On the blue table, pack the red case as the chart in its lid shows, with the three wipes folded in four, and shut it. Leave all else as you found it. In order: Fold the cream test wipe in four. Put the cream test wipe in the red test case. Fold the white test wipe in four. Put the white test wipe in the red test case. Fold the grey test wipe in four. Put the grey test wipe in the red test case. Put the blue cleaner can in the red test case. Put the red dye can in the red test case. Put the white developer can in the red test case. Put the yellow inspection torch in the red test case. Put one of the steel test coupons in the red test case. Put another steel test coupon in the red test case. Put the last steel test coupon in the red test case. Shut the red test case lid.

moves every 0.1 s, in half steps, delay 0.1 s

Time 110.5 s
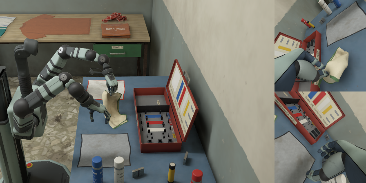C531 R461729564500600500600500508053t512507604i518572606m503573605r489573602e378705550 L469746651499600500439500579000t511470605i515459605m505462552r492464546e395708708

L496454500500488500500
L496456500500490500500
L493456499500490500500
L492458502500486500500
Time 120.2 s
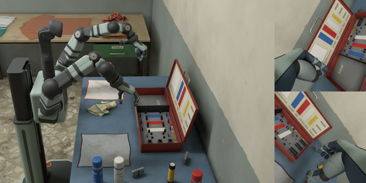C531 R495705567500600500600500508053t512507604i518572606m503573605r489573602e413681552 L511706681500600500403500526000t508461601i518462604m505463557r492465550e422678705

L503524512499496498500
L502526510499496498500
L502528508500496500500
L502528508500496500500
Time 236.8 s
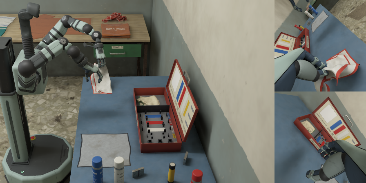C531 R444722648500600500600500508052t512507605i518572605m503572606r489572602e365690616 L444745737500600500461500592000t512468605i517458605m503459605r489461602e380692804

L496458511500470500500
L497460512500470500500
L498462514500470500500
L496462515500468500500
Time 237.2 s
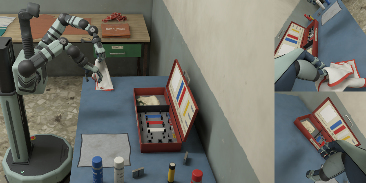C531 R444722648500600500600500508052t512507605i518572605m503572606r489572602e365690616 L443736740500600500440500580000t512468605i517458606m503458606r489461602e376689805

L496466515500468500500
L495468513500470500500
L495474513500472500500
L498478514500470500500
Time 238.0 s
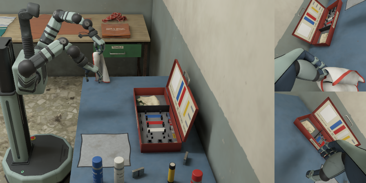C531 R444722648500600500600500508052t512507605i518572605m503572606r489572602e365690616 L443725745500600500411500545000t512468605i517458606m503459605r489461602e368682801

L497486512500474500500
L497486512500474500500
L497488512500476500500
L497490512499478498500
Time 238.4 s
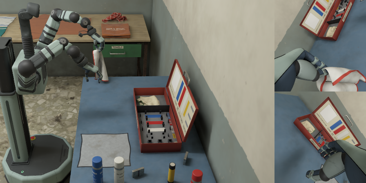C531 R444722648500600500600500508052t512507605i518572605m503572606r489572602e365690616 L443722748500600501404500527000t512468605i517458606m503459606r489461602e366679798

L497492512499478498500
L497494512500478500500
L498494510500480500500
L498494510500482500500
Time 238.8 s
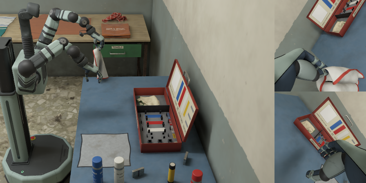C531 R444722648500600500600500508052t512507605i518572605m503572606r489572602e365690616 L443720750500600500401500510000t512468605i517458606m503459605r489461602e364677795

L496496511500482500500
L496498511500484500500e507500490
L496498506500492500500
hold
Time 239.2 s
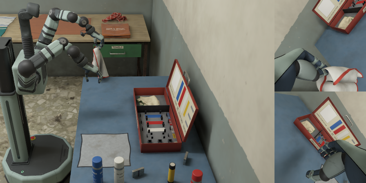C531 R444722648500600500600500508052t512507605i518572605m503572606r489572602e365690616 L442720752500600500400500498000t512468605i517458606m503459605r489461602e364676793

hold
hold
hold
hold
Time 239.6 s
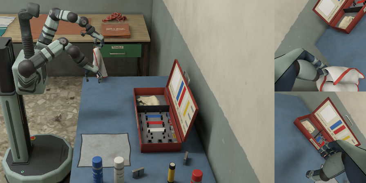C531 R444722648500600500600500508052t512507605i518572605m503572606r489572602e365690616 L442720752500600500400500498000t512468605i517458606m503459605r489461602e364676793

hold
hold
hold
hold
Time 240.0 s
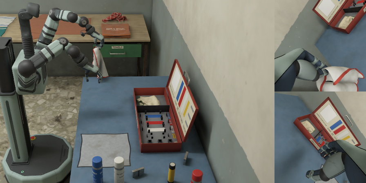C531 R444722648500600500600500508052t512507605i518572605m503572606r489572602e365690616 L442720752500600500400500498000t512468605i517458606m503459605r489461602e364676793

hold
hold
hold
B500499500
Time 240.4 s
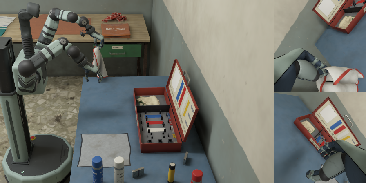C531 R444722648500600500600500508052t512507605i518572605m503572606r489572602e365690616 L442720752500600500400500498000t512468605i517458606m503459605r489461602e364676793

B501493500
B503483500
B505471500
B506461499
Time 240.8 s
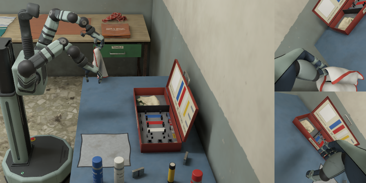C531 R445722645500600499600500508052t512507605i518572605m503572606r489572602e366690612 L443720749500600500400500498000t512468605i517458606m503459605r489461602e365676789

B508452499
B509446499
B509442499
B509442499
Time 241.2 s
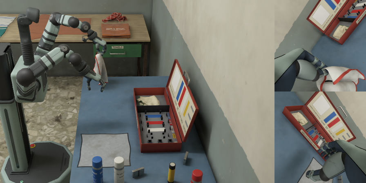C531 R451722622500600500600500508052t512507605i518572605m503572606r489572602e371690592 L449720725500600500400500498000t512468605i517458606m503459605r489461602e371676769

B510442500
B509445500
B508450499
B507458499
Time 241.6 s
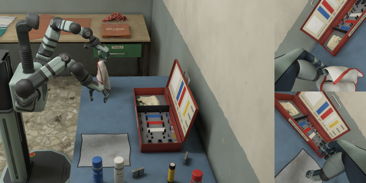C531 R457722596500600500600500508052t512507605i518572605m503572606r489572602e377690567 L456720700500600500400500498000t512468605i517458606m503459605r489461602e377676744

B506467499
B504478500
B501490500
B505496500
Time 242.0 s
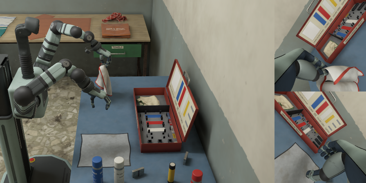C531 R460722583500600500600500508052t512507605i518572605m503572606r489572602e381690552 L459720687500600501400500498000t512468605i517458606m503459605r489461602e381676729

B515495500
B528490501
B539485501
B546482500
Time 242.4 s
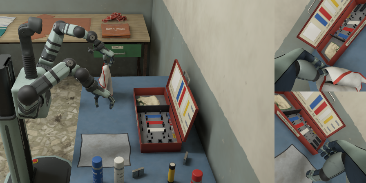C531 R468721582501600499600499508052t512507605i518572605m503572606r489572602e388690550 L466719686501600500400501498000t512468605i517458606m503459605r489461602e388676727

B548481500
B544483501
B535486501
B524490500
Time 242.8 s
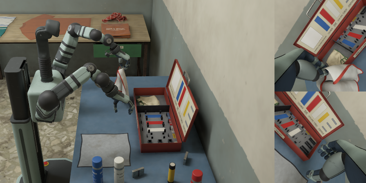C531 R491723575500600500600500508052t512507605i518572605m503572606r489572602e409690544 L489720679500600500400500498000t512468605i517458606m503459605r489461602e409676720

B512496500
hold
hold
hold
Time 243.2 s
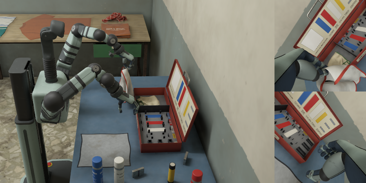C531 R494722574500600500600500508052t512507605i518572605m503572606r489572602e415690542 L493719678500600500400500498000t512468605i517458606m503459605r489461602e415676719

hold
hold
hold
hold
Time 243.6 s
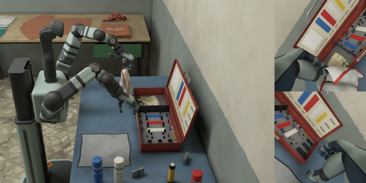C531 R495722574500600500600500508052t512507605i518572605m503572606r489572602e415690542 L493720678500600500400500498000t512468605i517458606m503459605r489461602e415676719

hold
hold
hold
hold
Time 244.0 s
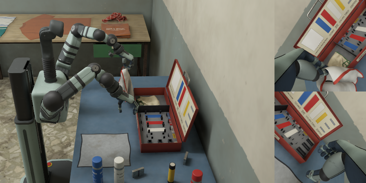C531 R494722574500600500600500508052t512507605i518572605m503572606r489572602e415690542 L493720678500600500400500498000t512468605i517458606m503459605r489461602e415676719

hold
hold
hold
hold
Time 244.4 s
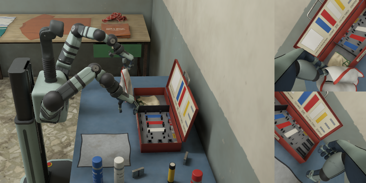C531 R494722574500600500600500508052t512507605i518572605m503572606r489572602e415690542 L493720678500600500400500498000t512468605i517458606m503459605r489461602e415676719

hold
hold
hold
hold
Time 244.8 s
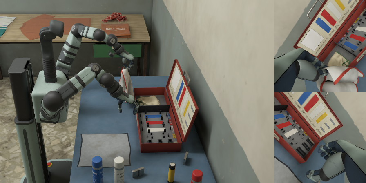C531 R494722574500600500600500508052t512507605i518572605m503572606r489572602e415690542 L493720678500600500400500498000t512468605i517458606m503459605r489461602e415676719

hold
hold
hold
hold
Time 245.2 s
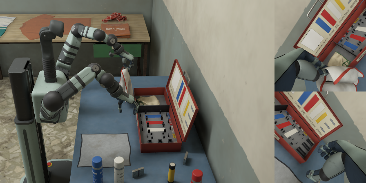C531 R494722574500600500600500508052t512507605i518572605m503572606r489572602e415690542 L493720678500600500400500498000t512468605i517458606m503459605r489461602e415676719

hold
hold
hold
hold
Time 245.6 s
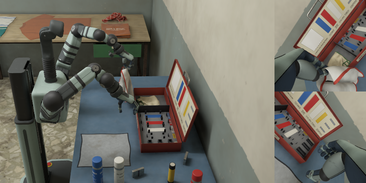C531 R494722574500600500600500508052t512507605i518572605m503572606r489572602e415690542 L493720678500600500400500498000t512468605i517458606m503459605r489461602e415676719

hold
hold
B494500500
B481500500
B466500499
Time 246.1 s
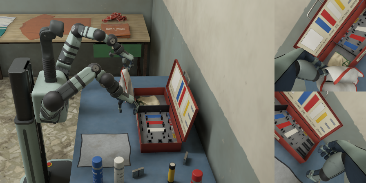C531 R494722574500600500600500508052t512507605i518572605m503572606r489572602e414690542 L493720678500600500400500498000t512468605i517458606m503459605r489461602e414676719

B454500499
B446500499
B443500499
B446500499
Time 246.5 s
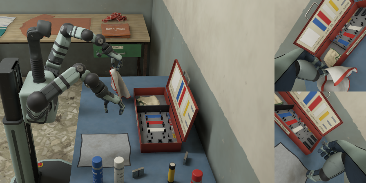C531 R474722572500600500600500508052t512507605i518572605m503572606r489572602e395690540 L473719676500600500400500498000t512468605i517458606m503459605r489461602e395676717

B453500499
B463501499
B476501500
hold
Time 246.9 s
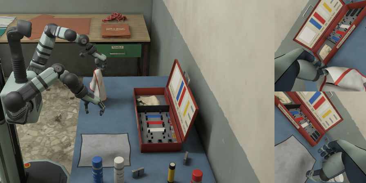C531 R453722570500600500600500507052t512507605i518572605m503572606r489572602e374690538 L452719674500600500400500499000t512468605i517458606m503459605r489461602e375676715

hold
hold
hold
hold
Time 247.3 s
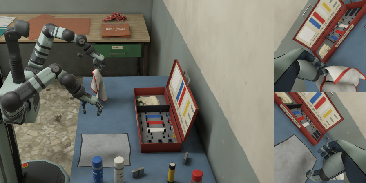C531 R452723570500600500600500507052t512507605i518572605m503572606r489572602e372690538 L451720674500600500400500499000t512468605i517457606m503459605r489461602e373676715

hold
hold
hold
hold
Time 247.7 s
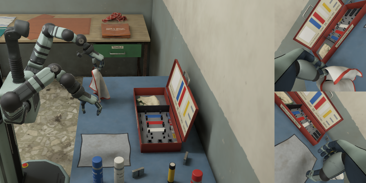C531 R451722570500600500600500507052t512507605i518572605m503572606r489572602e372690538 L450719674500600500400500499000t512468605i517458606m503459605r489461602e372676715

hold
hold
hold
hold
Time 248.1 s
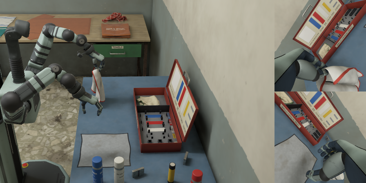C531 R451722570500600500600500507052t512507605i518572605m503572606r489572602e372690538 L450720674500600500400500499000t512468605i517458606m503459605r489461602e373676715

hold
hold
L496498502
L497488503
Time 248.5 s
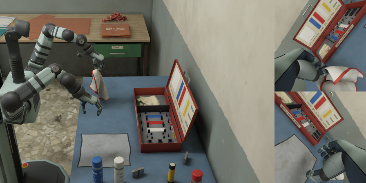C531 R451722570500600500600500507052t512507605i518572605m503572606r489572602e372690538 L450720674500600500400500499000t512468605i517458606m503459605r489461602e373676715

L497478503500498500500
L497472503
L495470504500498500500
L495466504500496500500
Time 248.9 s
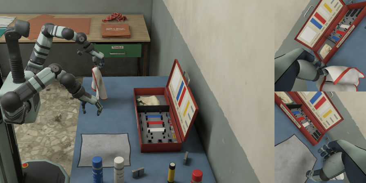C531 R451722570500600500600500507052t512507605i518572605m503572606r489572602e372690538 L450716674500600500400500498000t512468605i517458606m503459605r489461602e372675713

L496462506500496500500
L496462506499496498500
L496464506499496498500
L496466506
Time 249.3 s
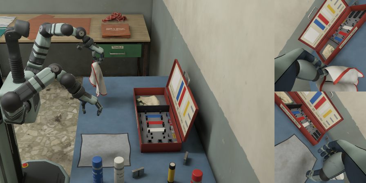C531 R451722570500600500600500507052t512507605i518572605m503572606r489572602e372690538 L450708675500600500400500495000t512468605i517458606m503459605r489461602e370673709

L495468504500498500500
L497472503500496500500
L497476503
L497486503
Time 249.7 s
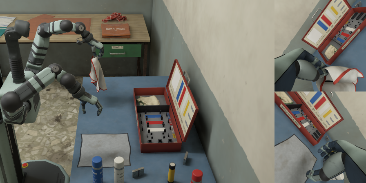C531 R451722570500600500600500507052t512507605i518572605m503572606r489572602e372690538 L450701676500600500400500492000t512468605i517457606m503459605r489461602e368672704

hold
hold
hold
hold
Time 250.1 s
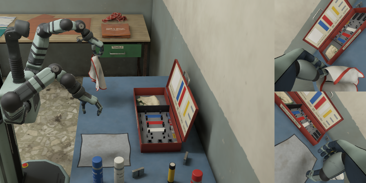C531 R451722570500600500600500507052t512507605i518572605m503572606r489572602e372690538 L450699676500600500400500492000t512468605i517457606m503459605r489461602e368672702

hold
hold
hold
hold
